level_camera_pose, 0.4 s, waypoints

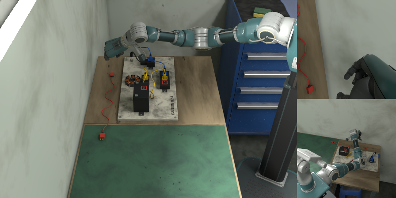R -176 925 1402, -20 76 62, -91 8 -40, 19, tips 15 23 124, 15 70 125, 7 44 74, -10 41 66, -21 39 60. Base. Camera 1096, 0 65 76, 100 1 0
R456731600480576562409508460019t500500500i500500500m500500500r500500500l500500500 B500500500

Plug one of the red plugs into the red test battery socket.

R451764616500566575400499501019i500499500l500500499
